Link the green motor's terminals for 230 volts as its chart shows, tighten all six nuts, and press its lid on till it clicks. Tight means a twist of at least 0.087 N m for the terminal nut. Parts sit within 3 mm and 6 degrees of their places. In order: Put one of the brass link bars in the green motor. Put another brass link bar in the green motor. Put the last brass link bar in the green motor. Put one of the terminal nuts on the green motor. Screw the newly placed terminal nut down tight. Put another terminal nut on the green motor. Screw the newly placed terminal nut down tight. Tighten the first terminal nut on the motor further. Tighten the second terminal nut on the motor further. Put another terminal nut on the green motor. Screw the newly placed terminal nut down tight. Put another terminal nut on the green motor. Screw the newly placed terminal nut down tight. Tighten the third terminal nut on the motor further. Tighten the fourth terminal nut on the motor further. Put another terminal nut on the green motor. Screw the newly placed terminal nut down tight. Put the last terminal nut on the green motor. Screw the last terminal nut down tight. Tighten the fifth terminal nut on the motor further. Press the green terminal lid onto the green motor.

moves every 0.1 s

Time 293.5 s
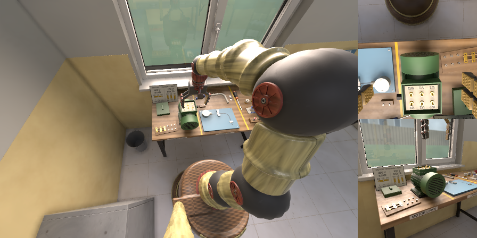C559 R528647369500600501401500488132e545528278

R501499499500500500460
R495500499500502500460
R485502499500505500460
R472505499500509500500
R461508499500515500500
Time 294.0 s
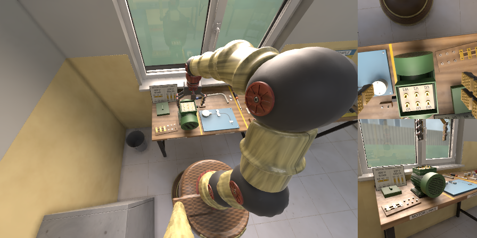C559 R519649369501600500400501498129e543529280

R451512499500522501500
R443514499501528501460
R439517499501534501460
R438520498500540501462
R440524498500544501500
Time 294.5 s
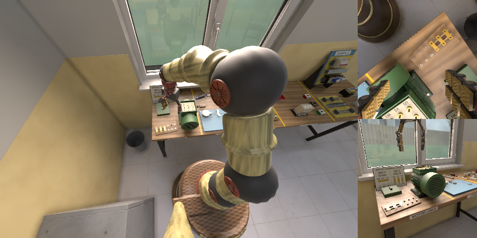C559 R489659369502600500416501555087e532533289

R443529499500545501500
R449534499501542501500
R456539498501536501500
R467540498501530501500
R478539499501524502500
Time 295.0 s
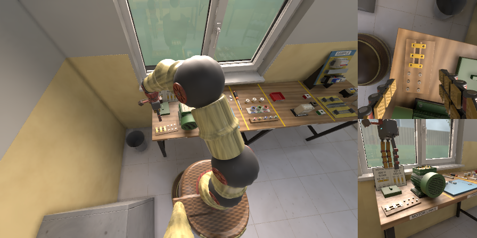C559 R466678368502600500467501594072e516544301

R489534499501517502500
R496527499500510501500
R500517499500505501500
R501507499
hold
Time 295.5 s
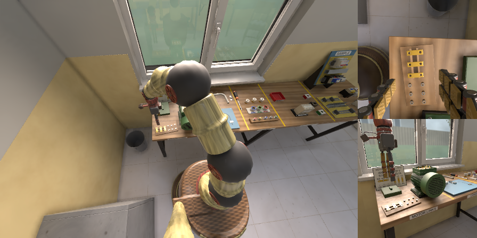C559 R464689368501600499480501598072e511550306

hold
hold
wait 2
R501497499
R502496499
hold
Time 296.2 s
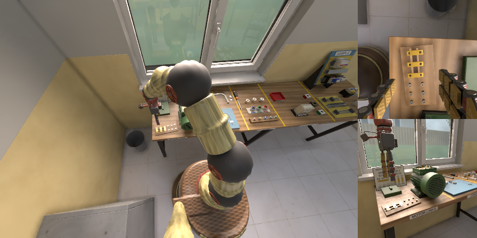C559 R464688368501600500480501598072e511549306

hold
hold
R507506499500500500483
R513515498
R518527498500499500500
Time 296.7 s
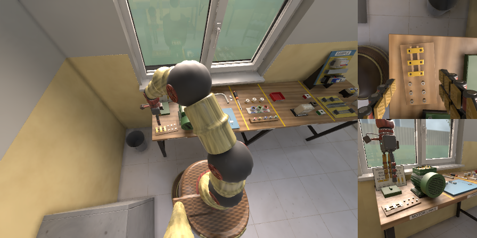C559 R465690368501600499480501598072e511550307

R519534498501498500500
R517541498
R512541499501498501500
R507538498
R504531499
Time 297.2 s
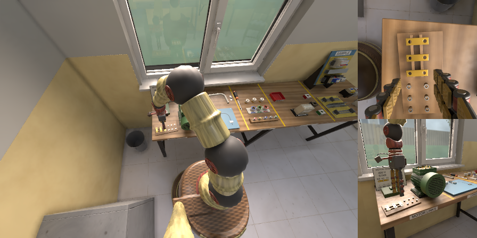C559 R472712368500600500476500597055e508560315

R503523499
R502516499
R502508498
hold
hold
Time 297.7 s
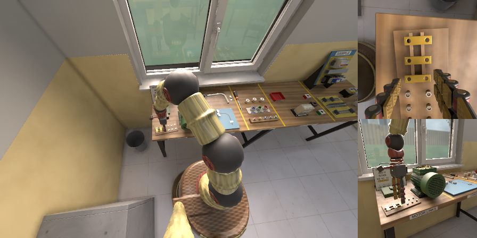C559 R473720367500600500476500597055e506564318

hold
hold
R500504500
R500510500
R501512499
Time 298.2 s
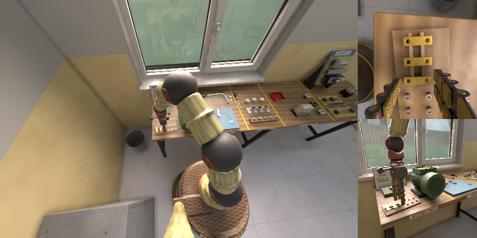C559 R473723368500600500477500597055e506566319

R501509500500499500500
R501505500
R501503499500500500486
hold
hold
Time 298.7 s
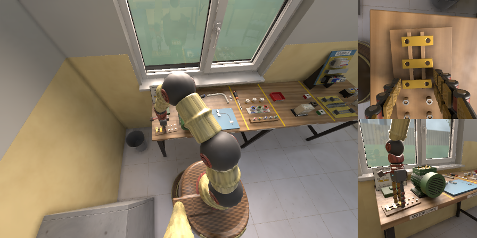C559 R473726368500600500476500597055e505569321

hold
hold
hold
hold
hold
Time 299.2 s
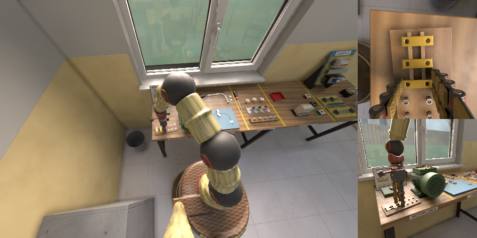C559 R473726368500600500476500597047e505569321

hold
R501499499500500500490
hold
hold
hold
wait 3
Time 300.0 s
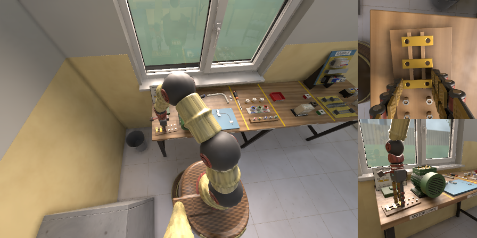C559 R473726368500600500476500597047e504569321

R501489499
R502478499
R503464501
R506456502
R512448506
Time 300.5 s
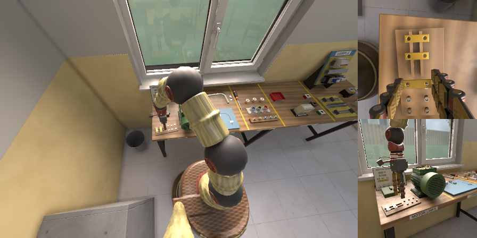C559 R475711368500600500476500597047e509560316

R519445509500501500500
R526445515500502500500
R533448517499502500500
R539453521499502500500
R544458523500503499500
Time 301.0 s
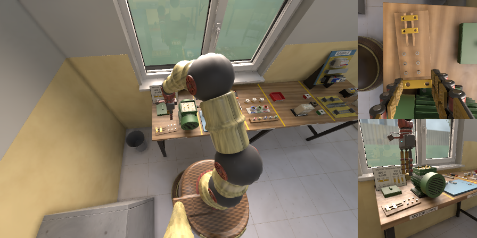C559 R490686377499600500479500598047e523546308

R548464525500503499500
R551469526500503499500
R553476528500503499500
R553482528500503499500
R550491525500503499500
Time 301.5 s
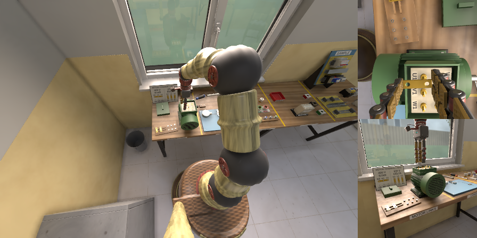C559 R515673391499600500485500599047e535543308

R544498523501503499500
R536506518
R528512514501501499500
R517515507
R509514503500501500500
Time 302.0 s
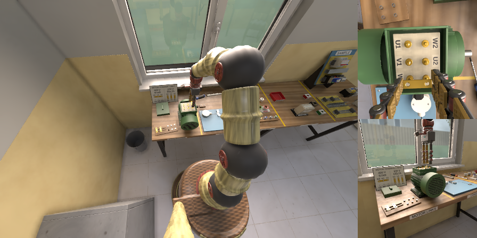C559 R529678398500600500487500599047e541546315

R503507501
hold
hold
hold
hold
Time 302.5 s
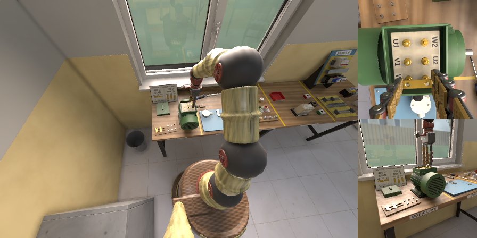C559 R530680399500600500488500599047e541547316

R502500499
R502502499
R502503498
R501504498
R501504499
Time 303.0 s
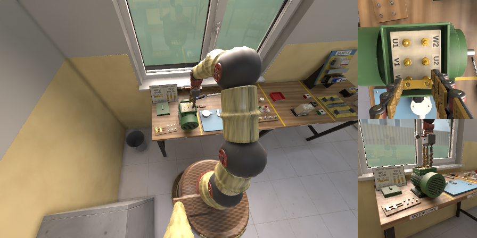C559 R530682399500600500488500599047e541548317

R501503499
R501501499
R501500499
hold
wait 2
R501500499
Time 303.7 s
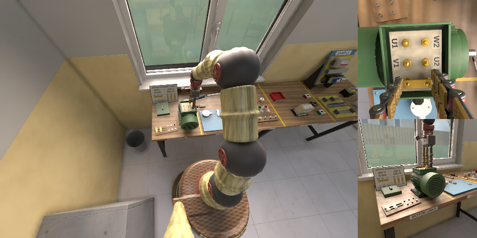C559 R530683399500600500488500599047e541548317

R501502499
R501504499
R501503499
hold
R502499499501500500510
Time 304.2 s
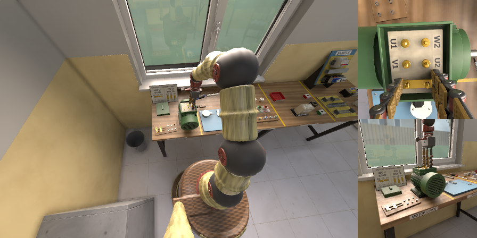C559 R530685399500600500488500599047e541549318

R502499499501500500507
R501499499500500500500
hold
hold
R501498499
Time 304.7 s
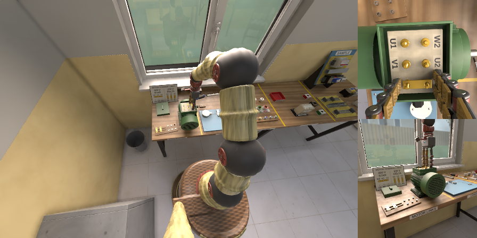C559 R530685399500600500488500599054e541549318

hold
hold
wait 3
R501488499
R498477498
R486471492
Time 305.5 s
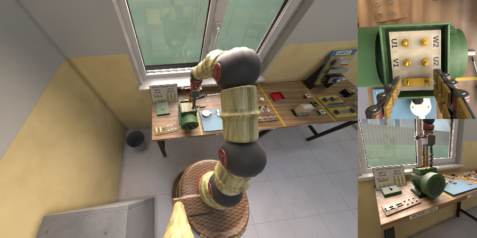C559 R530681398500600500488500599054e541547316

R472475484500499500500
R456485477
R446495473500498500500
R442505471
R442512471499497500500
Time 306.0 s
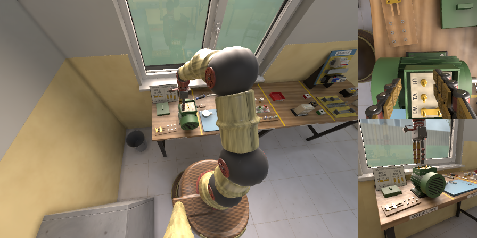C559 R507675388501600501486499599054e532543308

R444518471499496501500
R445521472500496501500
R447526472500497501500
R449531473500497501500
R453538475500497501500
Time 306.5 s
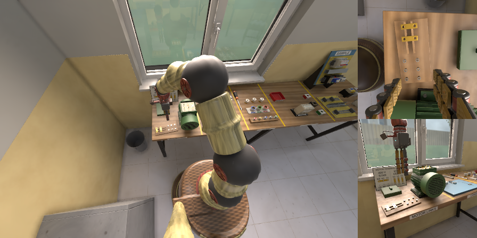C559 R479688374501600500480500598054e518548307

R459543479500497501500
R471547484
R482548489500499502500
R493543495500499502500
R500537497
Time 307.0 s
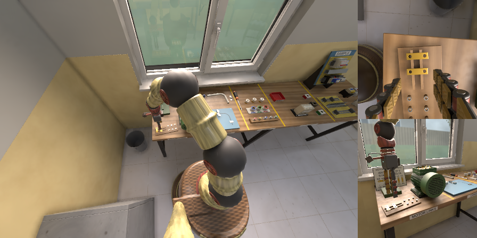C559 R465709366501600500477500597054e505561313

R502527500
R502519499
R501509499
hold
hold
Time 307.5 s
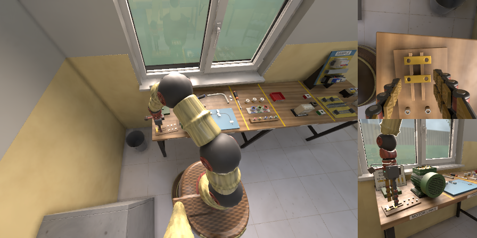C559 R465721366500600500476500597054e502567317

hold
R501504500
R501509500
R501511500
R500508500
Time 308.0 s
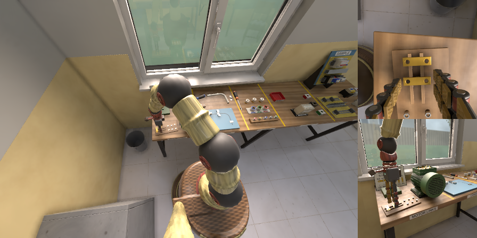C559 R464724367500600500476500597054e501569318

R501505499
R501502498500500500487
R501500499
hold
hold
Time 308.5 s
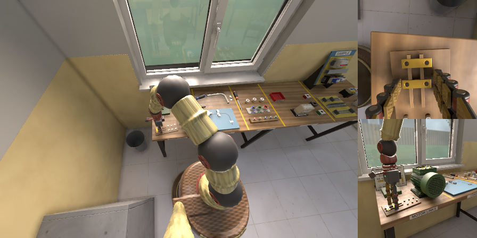C559 R464726367500600500476500597053e500570319

hold
hold
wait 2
R501498499500500500490
hold
hold
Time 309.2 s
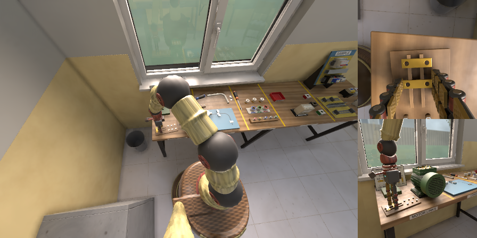C559 R464726366500600500476500597047e500570319

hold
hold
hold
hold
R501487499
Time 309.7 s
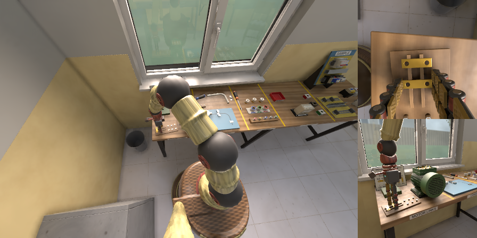C559 R464726366500600500476500597047e500570319

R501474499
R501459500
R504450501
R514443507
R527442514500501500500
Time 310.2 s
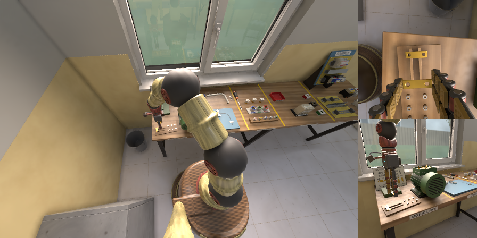C559 R465709367500600500476500597048e508557312

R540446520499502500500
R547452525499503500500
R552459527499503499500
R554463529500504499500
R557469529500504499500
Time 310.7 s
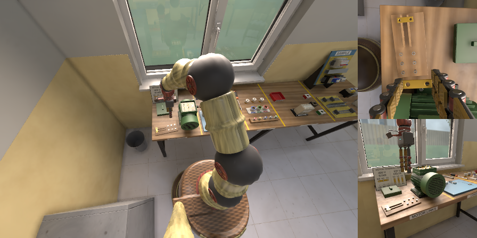C559 R489683380499600500481500598047e524546308

R558473530501504499500
R557480529500503499500
R552487527500503499500
R545497523
R536506517501502499500
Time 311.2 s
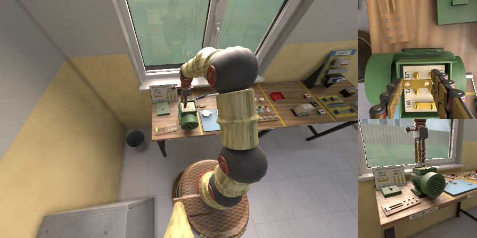C559 R516674395499600499487500599047e536545311

R523511511
R513513505
R505509501500500499500
hold
hold
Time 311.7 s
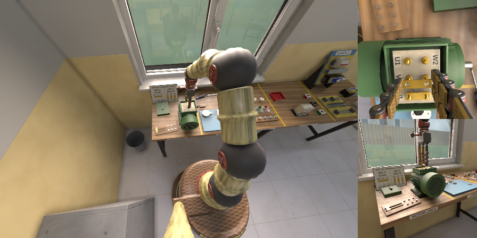C559 R522680398500600500488500599047e538547315

hold
R502499499
hold
R502499499
hold
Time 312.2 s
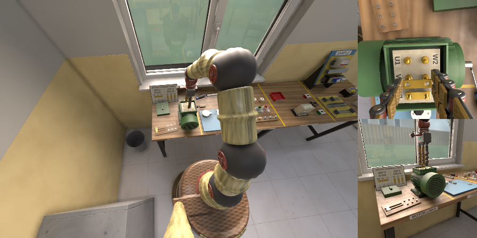C559 R522680398500600500488500599047e538548315

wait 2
R501500499
R501502499500501500500
R501504499
R501504499
R501504499
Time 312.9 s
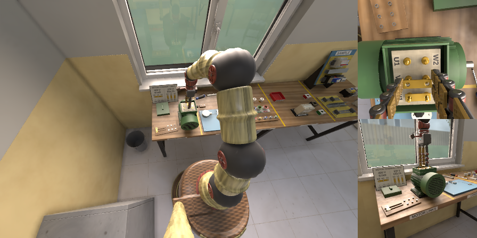C559 R522682398500600500489500599047e538548316

R501503499
R501502499
R501501499
hold
hold
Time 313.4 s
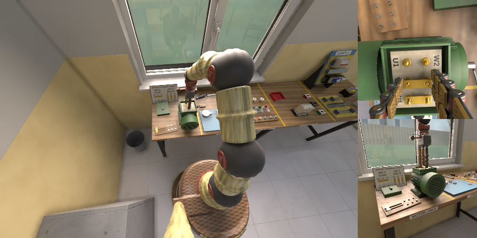C559 R522683398500600500489500599047e538549317

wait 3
R501498499
hold
hold
R501500499
R501502499
R501503499
R501502499
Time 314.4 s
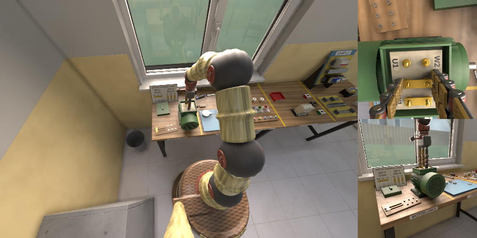C559 R522684398500600500489500599047e537550317

R501501499
R501500499500500500510
R501499499500500500507
hold
hold
hold
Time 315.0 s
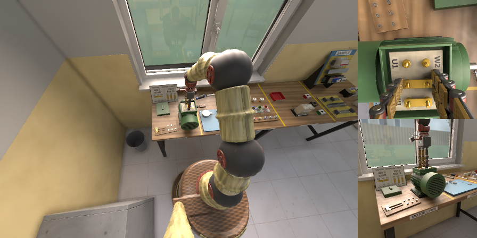C559 R522685398501600500489500599049e537550318

hold
hold
hold
R501488499
R498478497
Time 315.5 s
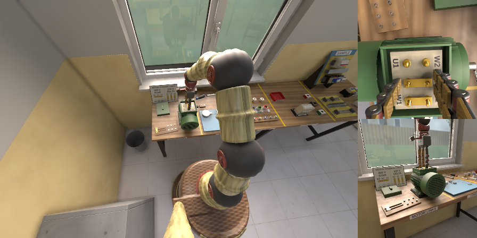C559 R522683398500600500489500599054e537549317

R487472492
R474476485500499500500
R458485479
R449497474500498500500
R445508471500497500500
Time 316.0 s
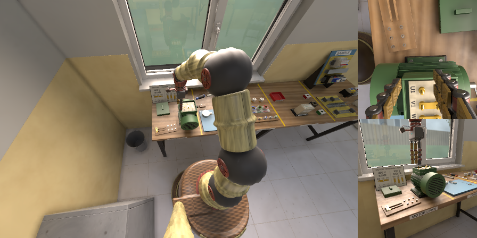C559 R503676389501600501486500599054e532544309

R445514471500497501500
R446519472499497501500
R448524472499496501500
R450529473500496501500
R452533474500496501500
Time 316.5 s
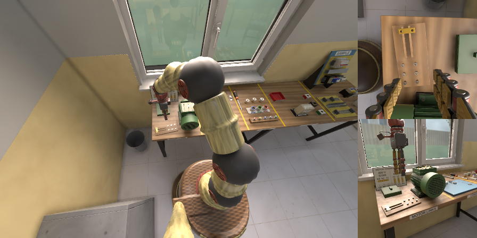C559 R475688374501600500480500598054e518548307

R455538476500497501500
R460542479500498501500
R468543483500498501500
R477542487
R486538490500499502500
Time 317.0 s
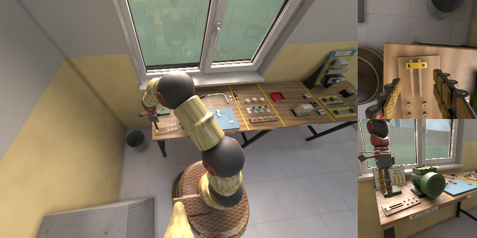C559 R458710365501600500477500597054e503560312

R492533494
R497526497
R499519498
R500509499
hold
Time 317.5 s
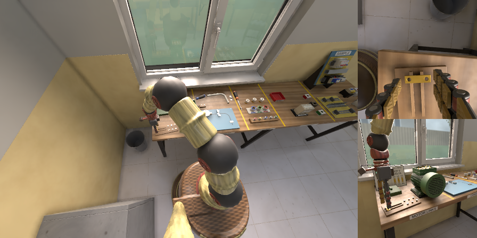C559 R456721364500600500476500597054e498568315

hold
R501503500
R501509500
R501511499
R501508499
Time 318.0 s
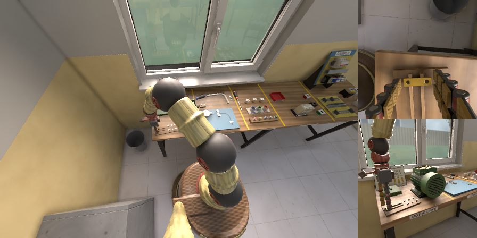C559 R456724364500600500476500597054e497571316

R501504499
R502503499500500500487
hold
hold
hold
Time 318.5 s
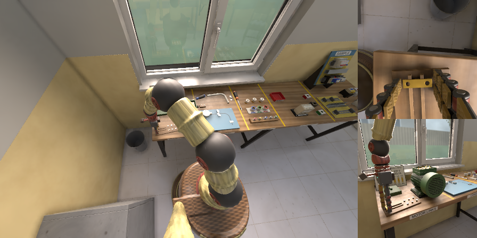C559 R456726364500600500476500597052e496572317

hold
hold
hold
hold
hold
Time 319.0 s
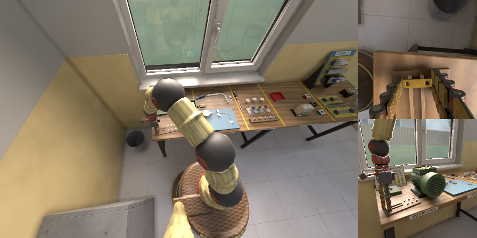C559 R456726364500600500476500597047e496572317

R500498499501500500490
hold
R501498499500500500500
hold
hold
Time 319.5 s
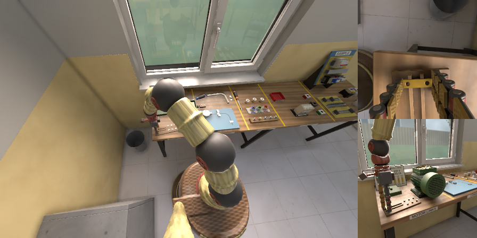C559 R456726365500600500476500597047e496572317

hold
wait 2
R501487499
R502475500
R506461503
R513455505
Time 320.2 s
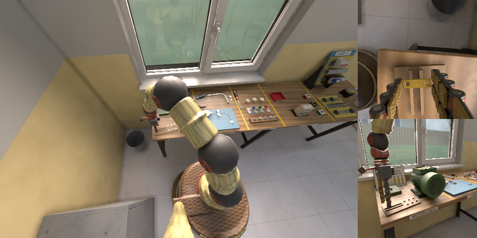C559 R457718365500600500476500597047e500566314

R522448512500501500500
R532446517
R540448522499502500500
R545452524499503499500
R548457526500503499500
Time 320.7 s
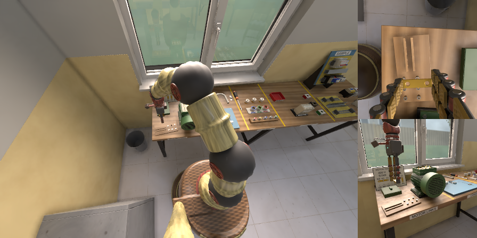C559 R473692374499600500479500598047e515551309

R551461527500503499500
R554466528500503499500
R555470529500504499500
R553477528500503499500
R549484526500503499500
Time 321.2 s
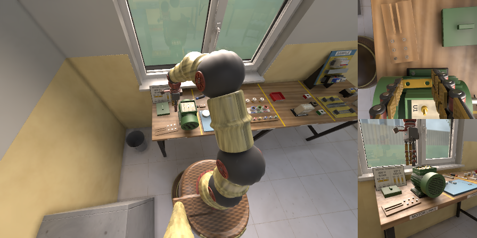C559 R499676389499600500485500599047e529545309

R542496522
R534504517501502499500
R522510511
R511512505
R505509500
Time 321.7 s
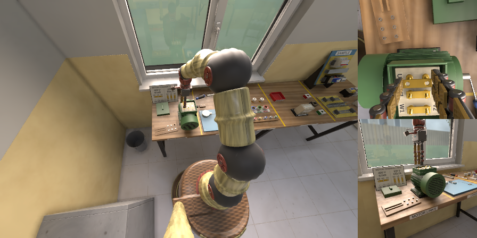C559 R513678397500600500488500599047e534548314

Re498502510
hold
hold
R501500499499501500500
R501502500
